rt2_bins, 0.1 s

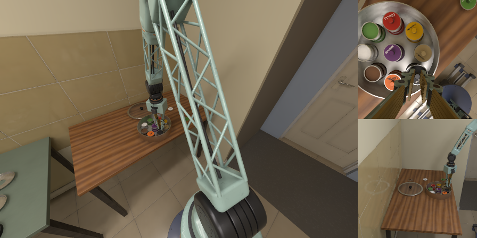R 663 -151 112, 0 -2 -100, -83 -55 1, 15. Base. Camera 46 158 769, 59 -47 -65, -62 -78 0

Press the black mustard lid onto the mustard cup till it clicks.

0 128 129 128 128 128 128 255 128 128 128
